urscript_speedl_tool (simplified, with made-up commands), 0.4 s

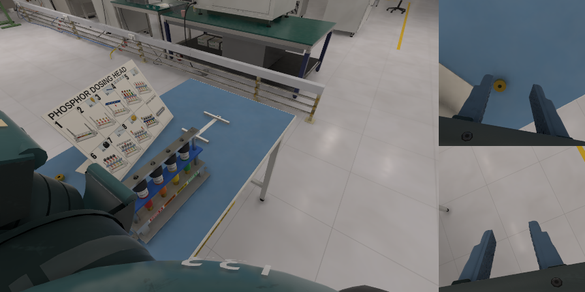R 559 308 9, 36 86 35, 69 0 -72, 42. L -577 469 390, 2 100 -8, -99 0 -15, 47. Base. Head 36 45. Camera 612, 0 70 71, 100 0 0

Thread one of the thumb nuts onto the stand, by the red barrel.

right: speedl(in_tool([0.000, 0.000, 0.000, 0.00, 0.00, 0.00]), a=5)
right: rq_move(157)
left: speedl(in_tool([-0.100, -0.021, 0.158, 0.07, -0.13, -1.28]), a=5)
left: rq_move(146)
set_base([0.000, 0.000, 0.000])
set_head([0.00, 0.00])
